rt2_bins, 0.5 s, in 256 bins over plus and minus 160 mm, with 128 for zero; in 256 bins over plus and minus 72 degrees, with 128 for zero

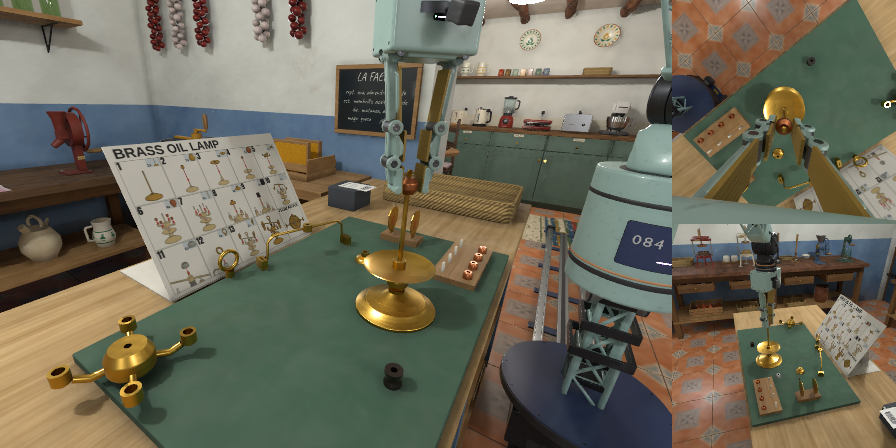R 707 -434 251, 0 0 -100, 70 -71 -1, 29. Camera 1180 -260 355, -79 -50 -35, -55 84 3

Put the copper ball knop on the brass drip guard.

0 128 128 64 128 128 128 225
